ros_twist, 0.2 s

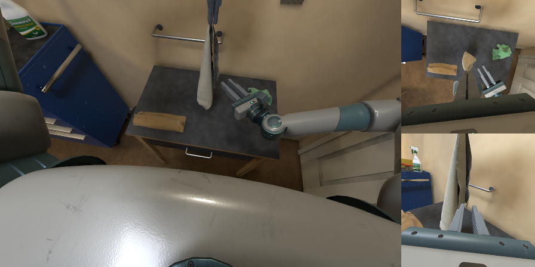R 562 -32 1001, 78 61 -17, 62 -79 0, 22. L 580 46 1230, 8 3 -100, 26 -97 -1, 2. Base. Camera 115 8 1470, 41 6 -91, 15 -99 0

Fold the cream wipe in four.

right_twist: {linear: {x: -0.004, y: 0.046, z: -0.002}, angular: {x: 0.06, y: -0.07, z: -0.68}}
right_gripper: {position: 0.022}
left_twist: {linear: {x: 0.000, y: 0.003, z: 0.001}, angular: {x: 0.00, y: 0.00, z: 0.00}}
left_gripper: {position: 0.003}
cmd_vel: {linear: {x: 0.000, y: 0.000}, angular: {z: 0.00}}
